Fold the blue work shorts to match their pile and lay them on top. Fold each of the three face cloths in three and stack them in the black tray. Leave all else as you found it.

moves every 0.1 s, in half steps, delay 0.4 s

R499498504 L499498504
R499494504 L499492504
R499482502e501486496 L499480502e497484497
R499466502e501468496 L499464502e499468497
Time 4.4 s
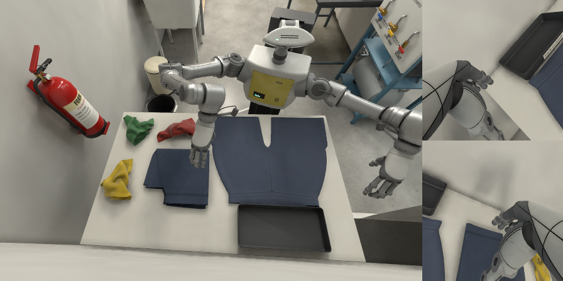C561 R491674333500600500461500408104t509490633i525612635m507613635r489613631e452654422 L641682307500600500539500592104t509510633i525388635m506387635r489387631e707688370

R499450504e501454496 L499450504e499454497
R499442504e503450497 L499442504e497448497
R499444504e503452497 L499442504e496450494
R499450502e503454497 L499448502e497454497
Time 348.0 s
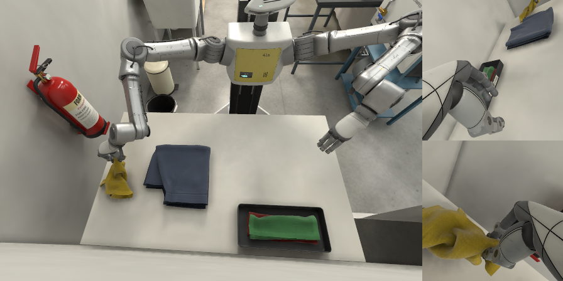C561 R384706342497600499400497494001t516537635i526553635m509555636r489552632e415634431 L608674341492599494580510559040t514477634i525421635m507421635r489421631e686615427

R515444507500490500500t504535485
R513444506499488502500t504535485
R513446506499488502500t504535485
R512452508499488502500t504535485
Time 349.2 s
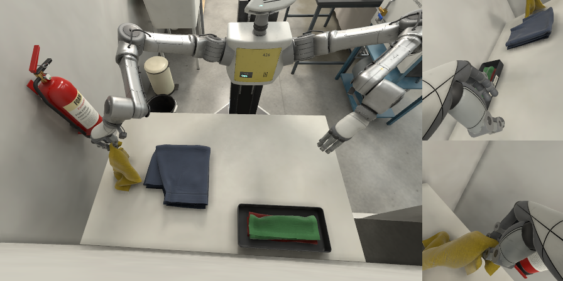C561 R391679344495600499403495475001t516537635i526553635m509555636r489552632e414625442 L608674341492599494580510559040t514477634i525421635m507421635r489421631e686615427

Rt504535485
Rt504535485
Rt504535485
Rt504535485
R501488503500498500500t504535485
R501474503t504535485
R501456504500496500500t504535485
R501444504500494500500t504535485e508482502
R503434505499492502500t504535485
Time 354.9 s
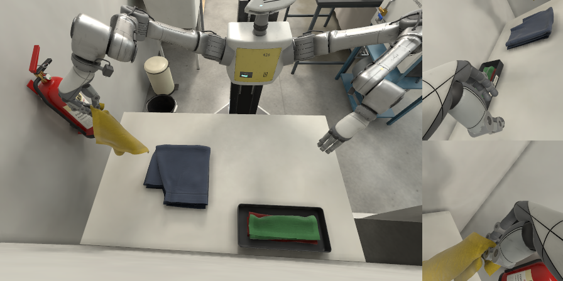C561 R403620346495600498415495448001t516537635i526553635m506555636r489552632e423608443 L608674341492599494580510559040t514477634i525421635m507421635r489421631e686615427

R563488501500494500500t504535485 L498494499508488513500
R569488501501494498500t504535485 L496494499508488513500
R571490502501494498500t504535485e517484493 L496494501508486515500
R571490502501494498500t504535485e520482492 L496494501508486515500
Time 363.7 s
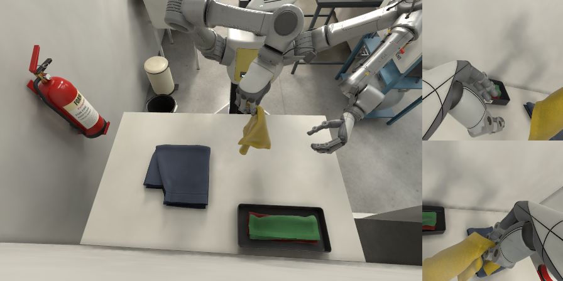C561 R528622343500600500431500428000t516537635i526553635m506554636r489552632e476586417 L591664340414550498498500600040t514477634i525421635m507421635r489421631e676599432

R485498495503520497500t504535485e525488506 L492476491497522482500
R483496495504524495500t504535485e527488507 L492472493498520480500
R482496496504524495500t504535485e527492500 L487472496498518480500
R480496496502526494500t504535485e529492501 L480474498497516482500
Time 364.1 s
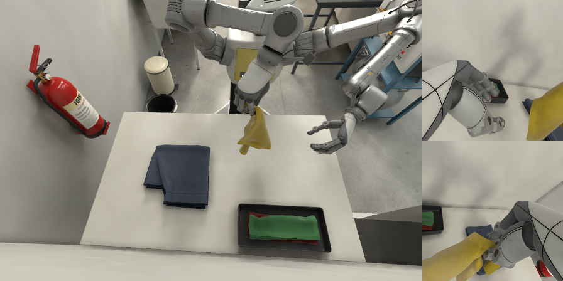C561 R527622343501600501427501431000t516537635i526553635m506554636r489552632e477586417 L590663339416554504505500600040t514477634i525421635m507421635r489421631e679603431

R480498496501524496500t504535484e531494502 L477478501498512487500
R483496495501524496500t504535484e528498496 L479480502497508489500
R484496497503524497500t504535485e524502491 L480482504497500491500
R484496497502524494500t504535485e527498496 L477484507495494490500
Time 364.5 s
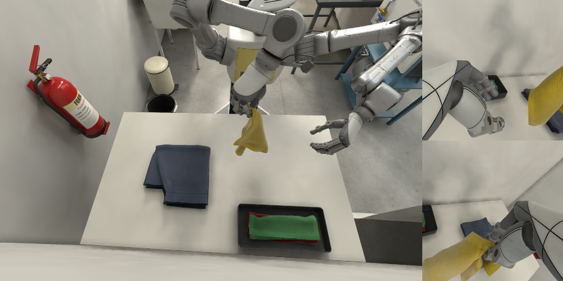C561 R525621341505600503417506445000t516537635i526552635m506555636r489552632e481584419 L589658337425565514519500598040t514477634i525421635m507421635r489421631e684612426

R484498497502524494500t504535484e528498498 L472488514495486490500
R482496498500524494500t504535484e523502495 L468488521495478490500e447418529
R484496499502524494500t504535484 L464486526497472489500e430404536
R484496499502522494500t504535484 L463488530499472489500e431418532
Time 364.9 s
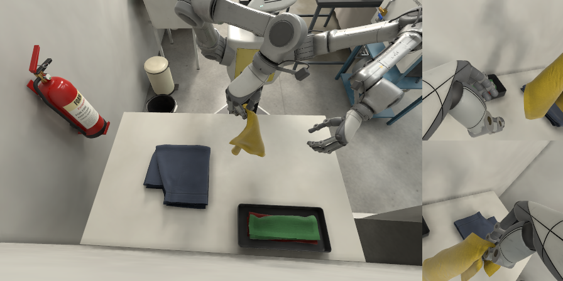C561 R522621340508600504409509460000t516537635i526552635m506555636r489552632e486583419 L586655337431571516522500598040t514477634i525421635m507421635r489421631e681610424

R485498500502522494500t504535485 L463492530501472490500
R488498498499520496500t504535485 L460494527501472492500
R492498498499520496500t504535484 L459492525500470494500e494506479
R492498499502520494500t504535484 L456490520501476498500e490508472
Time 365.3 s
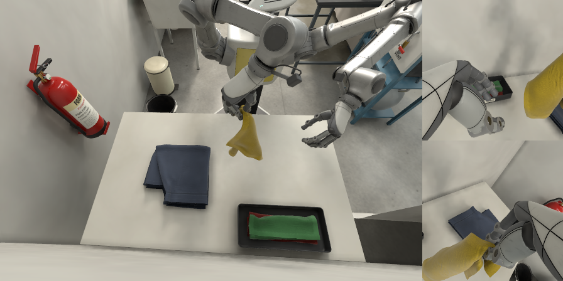C561 R519621339513599503404514476000t516537635i526552635m506555636r489552632e489582419 L580653340436576504507501600040t514477634i525421635m507421635r489421631e671595430

R491498501502520494500t504535484 L455490517501482503500e487510469
R491498501502518494500t504535484 L453494514500486506500e490514465
R492498499499518496500t504535484 L456494513499488510500e493520462
R494498500499518496500t504535484 L457494509497488516500
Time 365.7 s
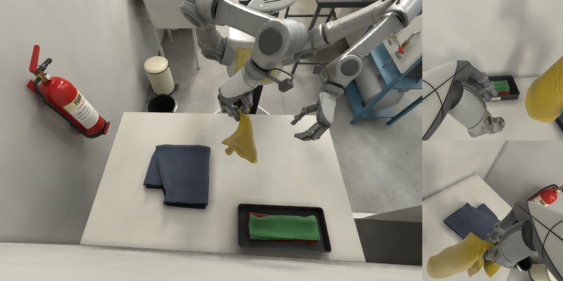C561 R517620338518598501402518492000t516537635i526552635m506555636r489552632e491583417 L571652345441580490485501599040t514477634i525421635m507421635r489421631e665590430

R494500500499516496500t504535485 L455496509494490519500
R495500503499514496500t504535485 L452498512493490523500
R495498503499514496500t504535484 L452498512491490527500
R495496503499514496500t504535484 L453498510491490529500e499550439
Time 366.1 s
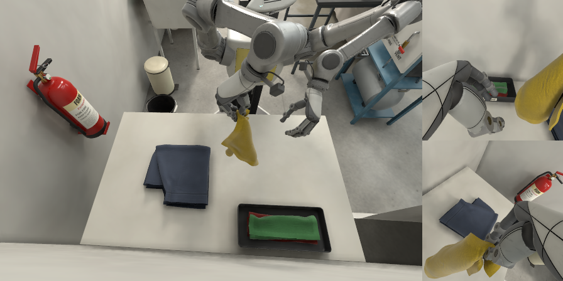C561 R516620337521598499402521505000t516537635i526552635m506555636r489552632e493585415 L562651347437576484475500597040t514477634i525421635m507421635r489421631e663593423

R497498501499512496500t504535484 L455500509491492527500e499562430
R498500499499508497500t504535485 L462502507493494523500e501570431
R497500501501506498500t504535485 L473500506494496519500e504570440
Rt504535484 L486498504496498511500e506550462
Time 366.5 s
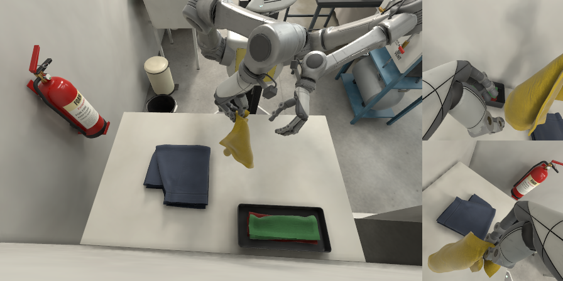C561 R515620337524597497404524513000t516537635i526552635m506555636r489552632e493585415 L553650348428565476469501595040t514477634i525421635m507421635r489421631e662596417

Rt504535484 L495498503498500506500e503524484
Rt504535484 Le502508494
Rt504535485
Rt504535485
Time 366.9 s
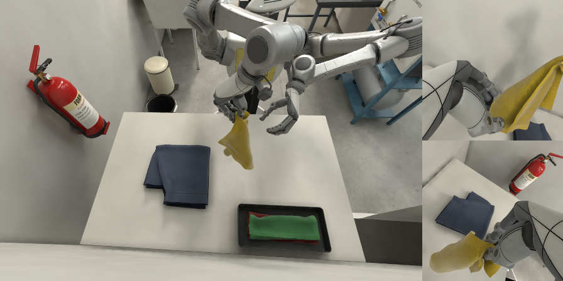C561 R515620336525597495405526519000t516537635i526552635m506555636r489552632e493585414 L546650349420552470464500593040t514477634i525421635m507421635r489421631e663611403

Rt504535484
Rt504535484
Rt504535484 L499498502
Rt504535485 L499498502
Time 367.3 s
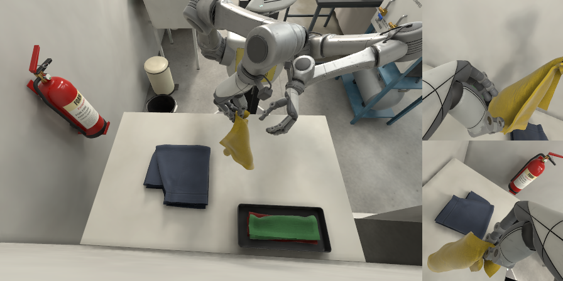C561 R515620337525597495405526519000t516537635i526552635m506555636r489552632e493585414 L546650349420551470465500594040t514477634i525421635m507421635r489421631e663611403

Rt504535485
Rt504535484
Rt504535484 L499498502
Rt504535484
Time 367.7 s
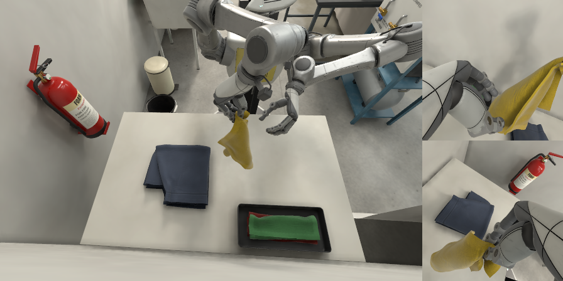C561 R515620337525597495405526519000t516537635i526552635m506555636r489552632e493585414 L546650349420551470465500594040t514477634i525421635m507421635r489421631e663611403

Rt504535485
Rt504535485
Rt504535484
Rt504535484
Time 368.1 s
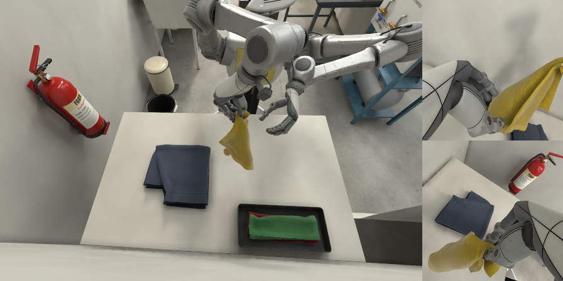C561 R515620337525597495405526519000t516537635i526552635m506555636r489552632e493585414 L546650349420551470465500594040t514477634i525421635m507421635r489421631e663611403

Rt504535484
Rt504535485
Rt504535485
Rt504535484
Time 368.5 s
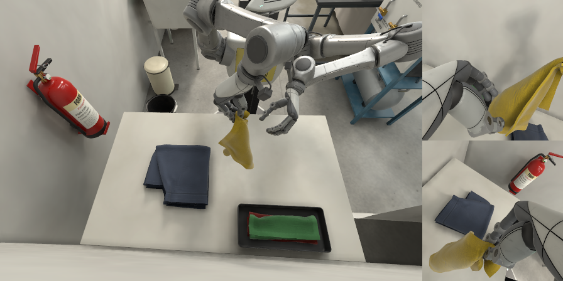C561 R515620337525597495405526519000t516537635i526552635m506555636r489552632e493585414 L546650349420551470465500594040t514477634i525421635m507421635r489421631e663611403

Rt504535484
Rt504535484
Rt504535485
Rt504535485
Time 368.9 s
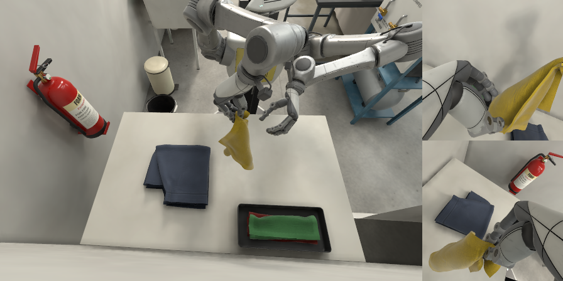C561 R515620337525597495405526519000t516537635i526552635m506555636r489552632e493585414 L546650349420551470465500594040t514477634i525421635m507421635r489421631e663611403

Rt504535484
Rt504535484
Rt504535484
Rt504535485
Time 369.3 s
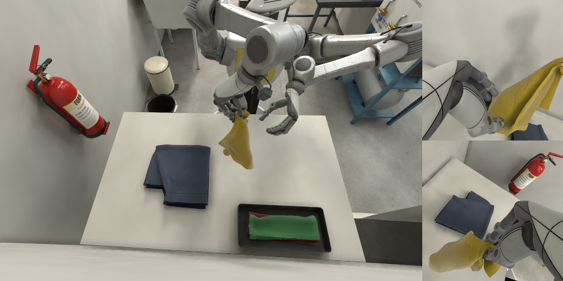C561 R515620337525597495405526519000t516537635i526552635m506555636r489552632e493585414 L546650349420551470465500594040t514477634i525421635m507421635r489421631e663611403

Rt504535485
Rt504535484
Rt504535484
Rt504535484
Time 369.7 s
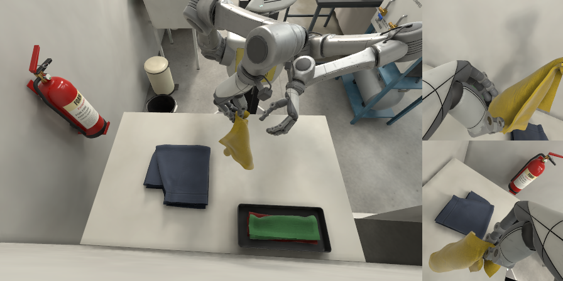C561 R515620337525597495405526519000t516537635i526552635m506555636r489552632e493585414 L546650349420551470465500594040t514477634i525421635m507421635r489421631e663611403

Rt504535484
Rt504535485
Rt504535485
Rt504535484
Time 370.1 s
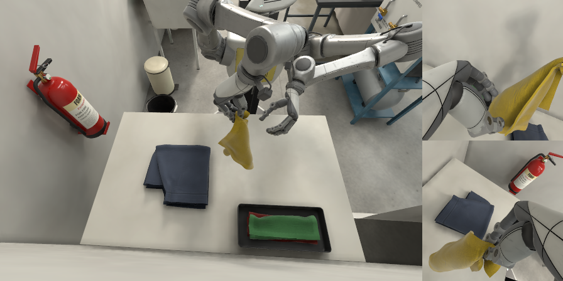C561 R515620337525597495405526519000t516537635i526552635m506555636r489552632e493585414 L546650349420551470465500594040t514477634i525421635m507421635r489421631e663611403

Rt504535484
Rt504535484
Rt504535484
Rt504535485
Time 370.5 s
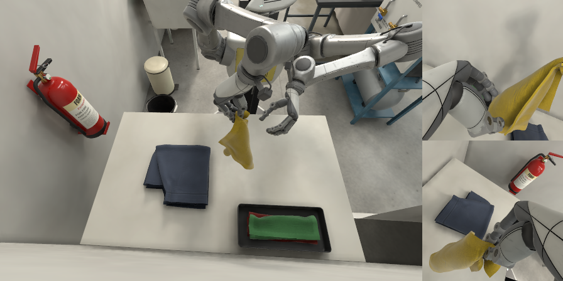C561 R515620337525597495405526519000t516537635i526552635m506555636r489552632e493585414 L546650349420551470465500594040t514477634i525421635m507421635r489421631e663611403

Rt504535485
Rt504535484
Rt504535484
Rt504535484
Rt504535484
Rt504535484
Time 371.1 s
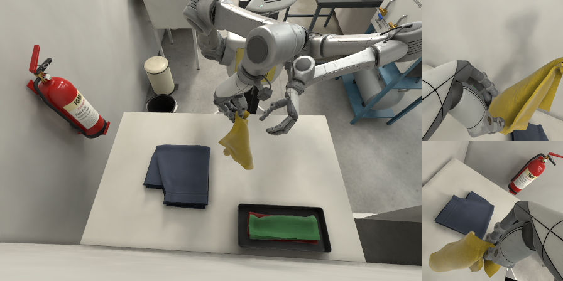C561 R515620337525597495405526519000t516537635i526552635m506555636r489552632e493585414 L546650349420551470465500594040t514477634i525421635m507421635r489421631e663611403

Rt504535485
Rt504535485
Rt504535484
Rt504535484
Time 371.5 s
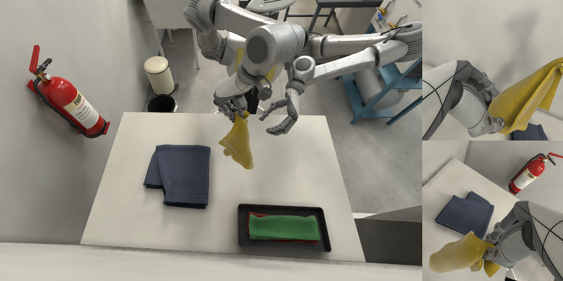C561 R515620337525597495405526519000t516537635i526552635m506555636r489552632e493585414 L546650349420551470465500594040t514477634i525421635m507421635r489421631e663611403

Rt504535484
Rt504535484 Lt500499500
Rt504535484 L495500503t500497500i500503500m500503500r500503500
Rt504535485 L491504503t500494499m500501500e494514486
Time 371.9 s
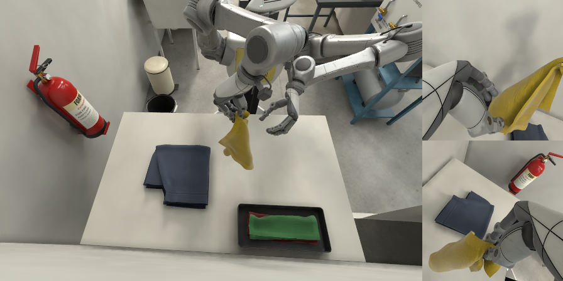C561 R515620337525597495405526519000t516537635i526552635m506555636r489552632e493585414 L546650349420551470465500594040t514477634i525421635m507421635r489421631e663611403

Rt504535485 L484508505499498502500t500499500i500501500r500501500e490528472
Rt504535484 L479512506t500498500i500501500m500501500r500501500e485540462
Rt504535484 L473512506499498504500t500491498i500506499m500503499e480546456
Rt504535484 L470514507498496506500t500500501i500501500m500501500e475552452
R499498504t504535484 L470516507496496505500t499503501e473554454
Rt504535484 L470516507497496503500m500500501e470554455
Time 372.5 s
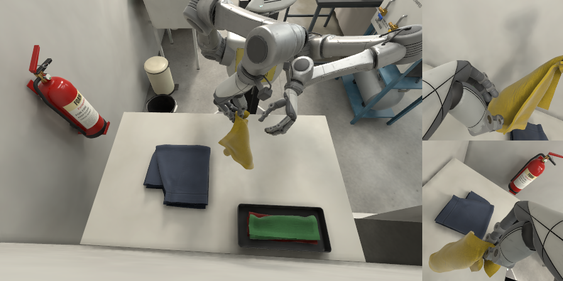C561 R515620337525597495405526519000t516537635i526552635m506555636r489552632e493586414 L544651349420551469464500593035t515474634i525424635m507423635r489423631e661616399

Rt504535485 L470516507499498504500e469552459
Rt504535485 L472514508499498504500e470550463
Rt504535484 L477512507499498504500e474544471
Rt504535484 L482508505e480534479
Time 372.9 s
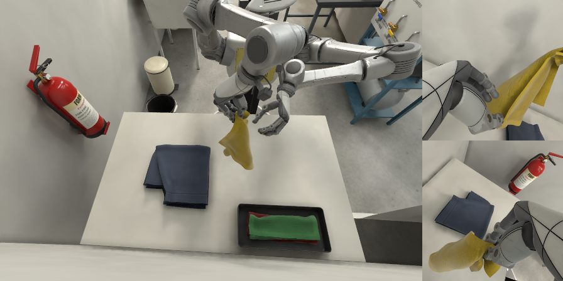C561 R515620337525597495405526519000t516537635i526552635m506555636r489552632e493586414 L539654350419548467462500593032t515473634i525425635m507424635r489424631e656625390

Rt504535484 L489504503499498502500
Rt504535484
Rt504535484
Rt504535484
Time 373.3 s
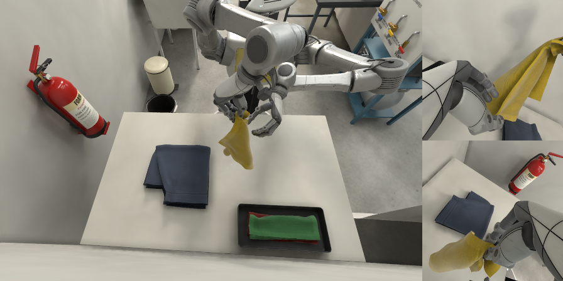C561 R515620337525597495405526519000t516537635i526552635m506555636r489552632e493586414 L534657351418546465460500592033t514474634i525425635m507425635r489424631e650633384

Rt504535485
Rt504535485 L497500501
Rt504535484 L494502498e497522491
Rt504535484 L489504494e492532485
Rt504535484 L486508491e487536483
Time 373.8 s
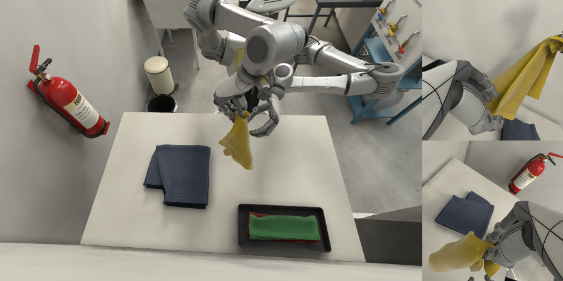C561 R515620337525597495405526519000t516537635i526552635m506555636r489552632e493586414 L533657351418546464460500592033t514474634i525425635m507425635r489424631e649634383

Rt504535484 L482510490e482534484
Rt504535484 L480510491e480536483
Rt504535485 L477510493e480534483
Rt504535485 L478510495e478534484
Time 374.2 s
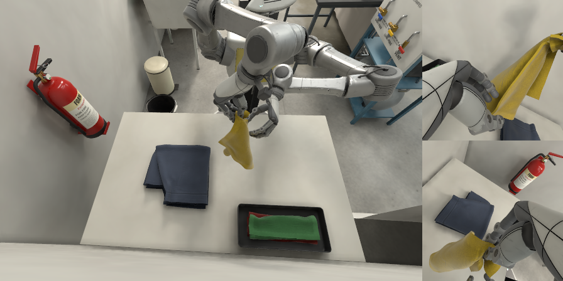C561 R515620337525597495405526519000t516537635i526552635m506555636r489552632e493585414 L531658350418546465460500592033t514474634i525425635m507425635r489424631e648638381

Rt504535484 L482508498e483532486
Rt504535484 L485506500e485530489
Rt504535484 L489502501e488524492
Rt504535484
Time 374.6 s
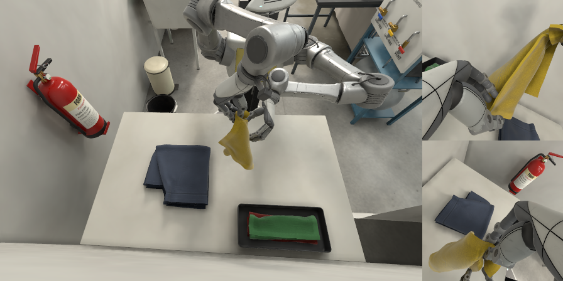C561 R515620337525597495405526519000t516537635i526552635m506555636r489552632e493585414 L528660348419546465460500592033t514474634i525425635m507425635r489424631e644643378

Rt504535484
Rt504535484
Rt504535485
Rt504535485 L499498502t501496500i500502500m500503500r500503500
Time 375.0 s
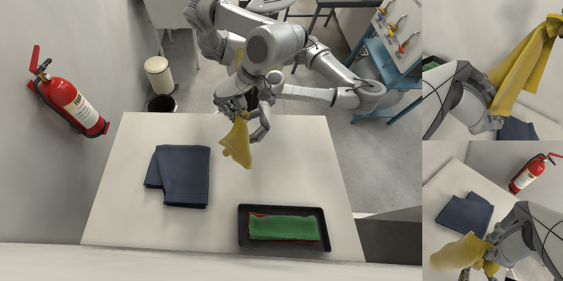C561 R515620337525597495405526519000t516537635i526552635m506555636r489552632e493585414 L525662347419546465460500592033t514474634i525425635m507425635r489424631e641649376

Rt504535484 L500498500t501494500i500504500m500505500r500505500e499516497
Rt504535484 Lt501494500i500504500m500505500r500505500e501522496
Rt504535484 L500498500t501495500i500504500m500505500r500505500e499528496
Rt504535484 L501498498t501495500i500504500m500505500r500505500e501526496
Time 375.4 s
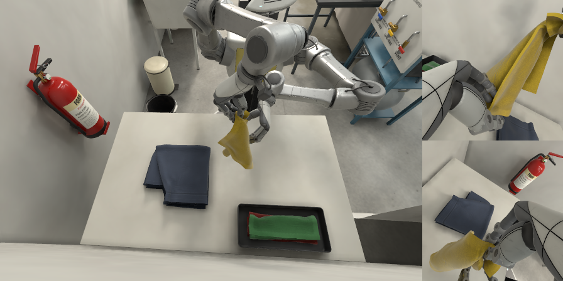C561 R515620337525597495405526519000t516537635i526552635m506555636r489552632e493585414 L525662347418546464460500592033t514474634i525425635m507425635r489424631e641649376

Rt504535484 Lt501496500i500504500m500505500r500505500e499530496
Rt504535485 L502498501t501496500i500505500m500505500r500505500
Rt504535485 L502500501t501496500i500505500m500505500r500505500e499526497
Rt504535484 L501498498t501496500i500505500m500505500r500505500e497530497
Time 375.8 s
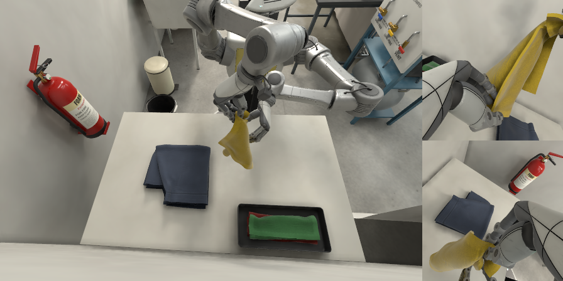C561 R515620337525597495405526519000t516537635i526552635m506555636r489552632e493586414 L525662346419546465460500592020t516467634i525430635m507431635r489431631e640653375

Rt504535484 Lt501496500i500505500m500506500r500505500e495532496
Rt504535484 L500498500t501496500i500505500m500506500r500505500e497528497
Rt504535484 L502498501t501496500i500505500m500506500r500505500e499526497
Rt504535484 L503498499t501495500i500506500m500506500r500505500e499528497
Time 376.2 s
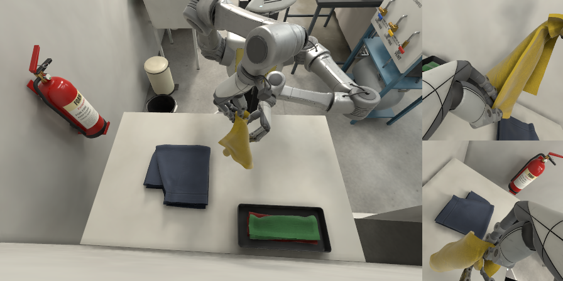C561 R515620337525597495405526519000t516537635i526552635m506555636r489552632e493586414 L525662346419546465460500592009t517462634i525436635m506438636r489437631e640658375

Rt504535484 Lt501494499i500507499m500506499r500505500e494530498
Rt504535484 L500500500t501497499i500508498r500504500
Rt504535484 Lt502486496i498508497m499506497
Rt504535484 Lt503475491i497512495m499509495
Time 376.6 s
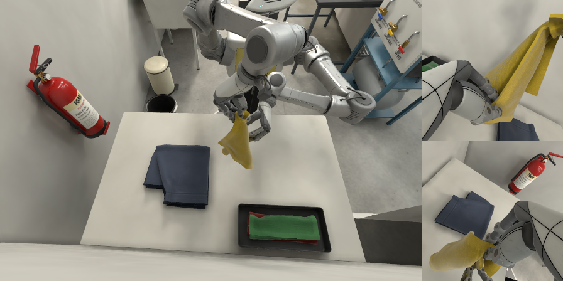C561 R515620337525597495405526519000t516537635i526552635m506555636r489552632e493585414 L526662345418546465460500592001t517459635i525441636m507444637r489444632e639663374

Rt504535484 Lt504465485i495516492m499511493
Rt504535484 Lt504467485i495517492m499511494
Rt504535484 Lt504468485
Rt504535484 Lt504468486i501520492
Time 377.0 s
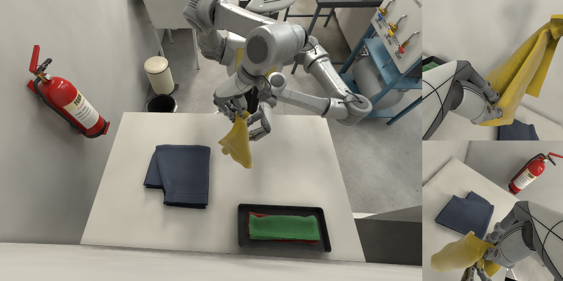C561 R515620337525597495405526519000t516537635i526552635m506555636r489552632e493585414 L526662345418546465460500592000t517460636i526444636m507446637r489448632e638665374

Rt504535484 Lt504468486
Rt504535484 Lt504468486
Rt504535484 L499498502t504468486
Rt504535484 Lt504468486
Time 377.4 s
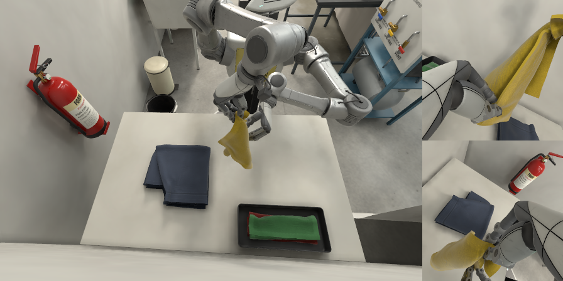C561 R515620337525597495405526519000t516537635i526552635m506555636r489552632e493585414 L526662345418546464460500592000t517458635i519442636m506447636r489448632e638665374

Rt504535484 Lt504468486
Rt504535484 Lt504468486
Rt504535484 Lt504468486
Rt504535484 Lt504468486
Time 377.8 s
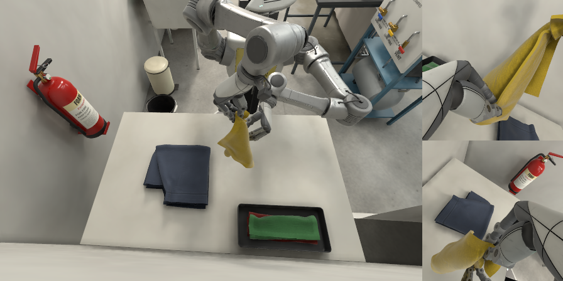C561 R515620337525597495405526519000t516537635i526552635m506555636r489552632e493585414 L526662345418546464460500592000t517458635i518442636m506448636r489448632e638665374

Rt504535484 Lt504468486
Rt504535484 Lt504468486
Rt504535484 Lt504468486
Rt504535484 Lt504468486
